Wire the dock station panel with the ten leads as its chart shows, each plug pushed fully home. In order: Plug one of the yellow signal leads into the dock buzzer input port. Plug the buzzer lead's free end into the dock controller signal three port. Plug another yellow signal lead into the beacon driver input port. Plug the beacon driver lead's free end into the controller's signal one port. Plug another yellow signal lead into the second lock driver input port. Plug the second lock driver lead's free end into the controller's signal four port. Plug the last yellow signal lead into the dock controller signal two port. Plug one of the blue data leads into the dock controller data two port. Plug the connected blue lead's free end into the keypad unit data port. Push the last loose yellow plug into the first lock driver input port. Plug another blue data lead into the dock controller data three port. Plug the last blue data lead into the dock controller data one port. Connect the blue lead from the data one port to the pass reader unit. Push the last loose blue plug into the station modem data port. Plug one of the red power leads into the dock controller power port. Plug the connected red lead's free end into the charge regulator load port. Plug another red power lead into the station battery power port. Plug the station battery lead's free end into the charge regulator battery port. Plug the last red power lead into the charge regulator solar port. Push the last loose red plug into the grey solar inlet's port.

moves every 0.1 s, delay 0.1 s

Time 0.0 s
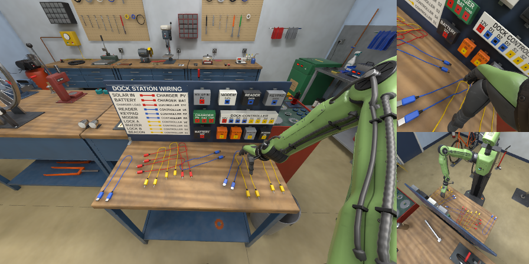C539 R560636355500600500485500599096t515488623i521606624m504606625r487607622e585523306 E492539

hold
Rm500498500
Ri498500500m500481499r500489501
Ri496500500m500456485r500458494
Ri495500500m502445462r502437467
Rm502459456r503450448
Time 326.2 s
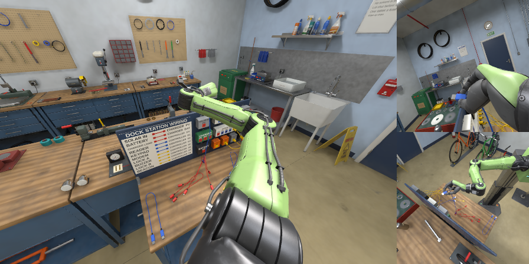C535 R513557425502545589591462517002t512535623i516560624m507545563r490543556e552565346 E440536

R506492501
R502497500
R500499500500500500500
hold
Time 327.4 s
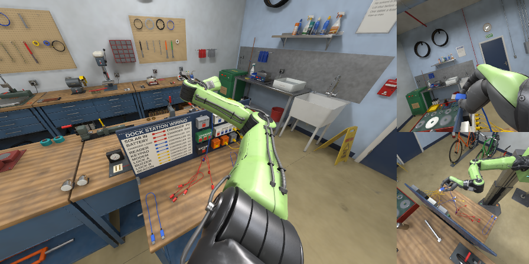C535 R516553427505548588591461515002t512535623i516560624m507545563r490543556e551565346 E440536

hold
hold
hold
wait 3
Rt503522491
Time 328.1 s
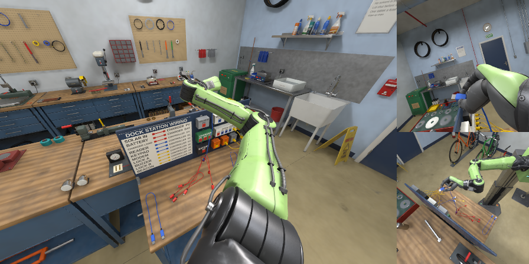C535 R516553427505548588591461515002t512535623i516560624m507545563r490543556e551565346 E440536

hold
R500493499499499499500
R501485498497498498500
R502473496495497497500
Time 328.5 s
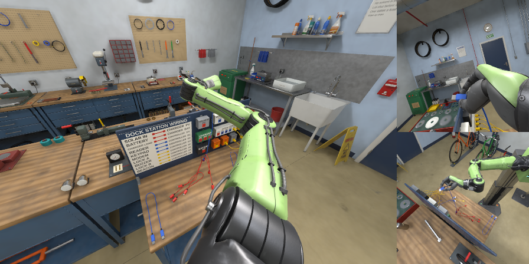C535 R516551426505549587590461517002t510535622i516560624m507545563r490543556e551564346 E440536

R504463493495496497500
R506457490497495498500
R507457489499495499500t506522491
R509457487502495501500
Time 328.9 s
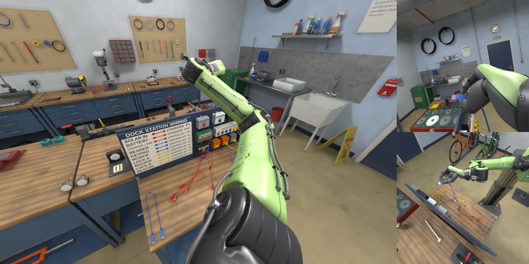C535 R518535423501554584588459525002t510535622i516560624m507545563r490543556e550563347 E440536

R510459486504496503500
R508467488505497503500
R506477491505498503500
R503487495
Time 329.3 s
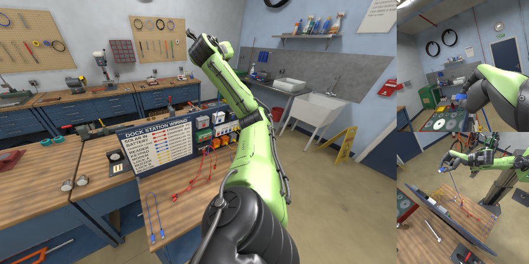C535 R522519418494549587588461528002t511535623i516560624m507545563r490543556e549560347 E440536

R501495498501500501500
hold
hold
hold
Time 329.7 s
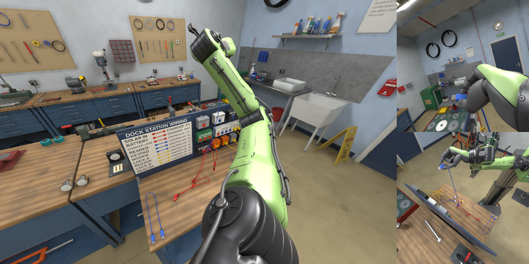C535 R523517417493548588588462528002t511535623i516560624m507545563r490543556e549560347 E440536

hold
hold
hold
hold
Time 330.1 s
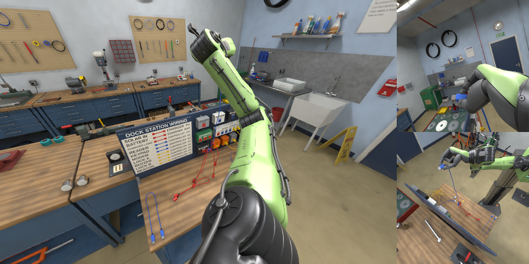C535 R523517417493548588588462528002t511535623i516560624m507545563r490543556e549560347 E440536

hold
hold
hold
hold
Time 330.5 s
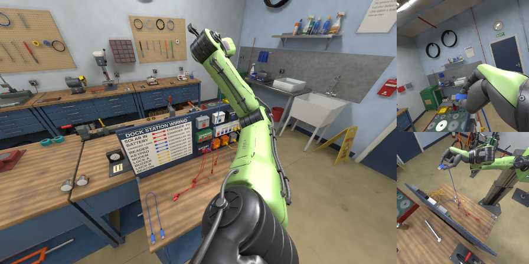C535 R523517417493548588588462528002t511535623i516560624m507545563r490543556e549560347 E440536

hold
Rt507522491
hold
hold
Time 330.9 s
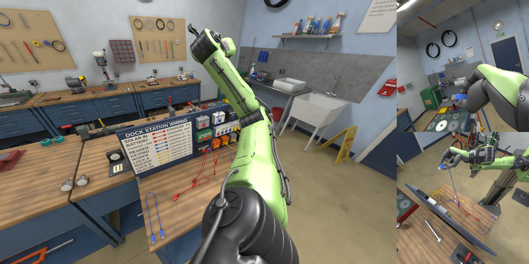C535 R523517417493548588588462528002t511535623i516560624m507545563r490543556e549560347 E440536

hold
hold
hold
hold
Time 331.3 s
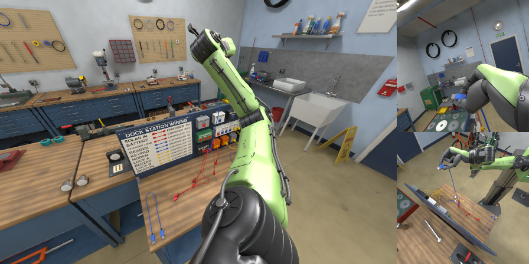C535 R523517417493548588588462528003t513535623i516560624m507545563r490543556e549560347 E440536

hold
hold
hold
hold
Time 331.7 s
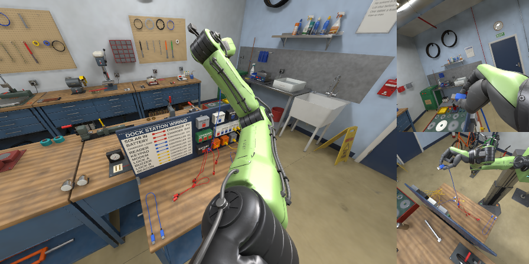C535 R523517417493548588588462528003t513535623i516560624m507545563r490543556e549560347 E440536

hold
hold
Rt503523491
hold
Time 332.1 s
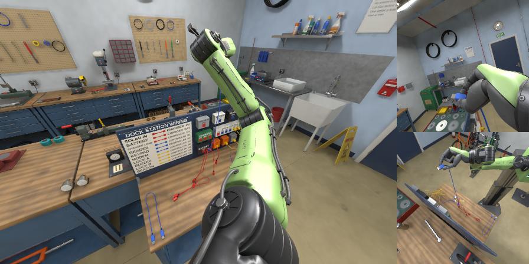C535 R523517417493548588588462528003t513535623i516560624m507545563r490543556e549560347 E440536

hold
hold
hold
hold
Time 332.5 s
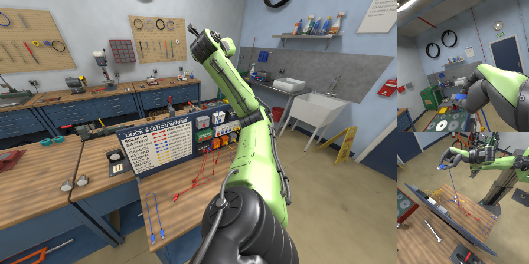C535 R523517417493548588588462528002t512535623i516560624m507545563r490543556e549560347 E440536

hold
hold
hold
hold
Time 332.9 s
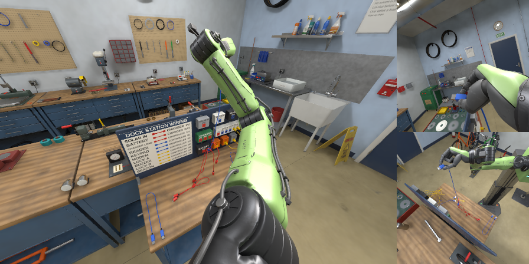C535 R523517417493548588588462528002t511535623i516560624m507545563r490543556e549560347 E440536

hold
hold
hold
hold
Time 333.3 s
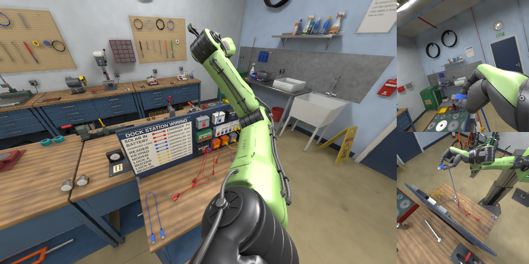C535 R523517417493548588588462528002t511535623i516559624m507545563r490543556e549560347 E440536

hold
hold
hold
hold
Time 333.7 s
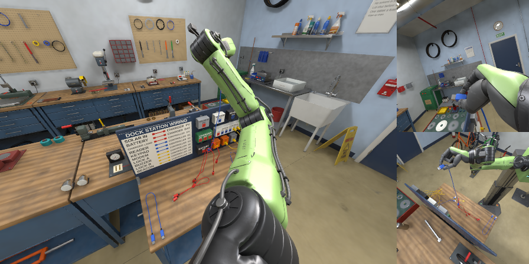C535 R523517417493548588588462528002t511535623i516559624m507545563r490543556e549560347 E440536

hold
hold
hold
hold
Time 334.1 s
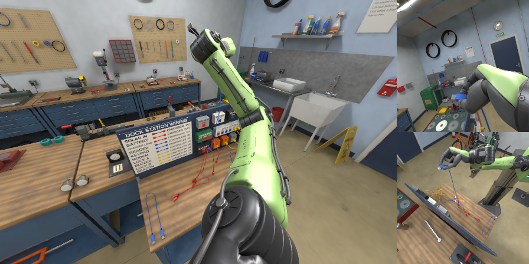C535 R523517417493548588588462528002t511535623i516559624m507545563r490543556e549560347 E440536

hold
hold
hold
hold
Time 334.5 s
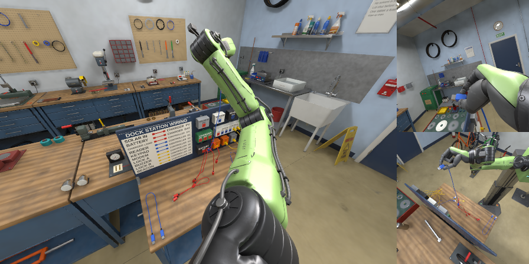C535 R523517417493548588588462528002t511535623i516559624m507545563r490543556e549560347 E440536

hold
hold
Rt506523491i504477490
hold
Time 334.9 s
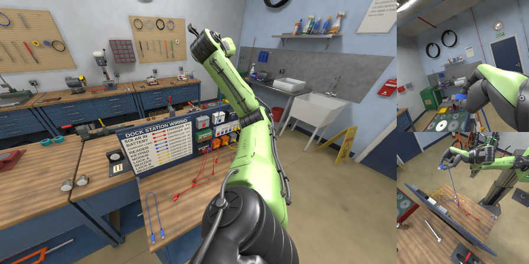C535 R523517417493548588588462528002t511535623i516559624m507545563r490543556e549560347 E440536

hold
hold
hold
hold
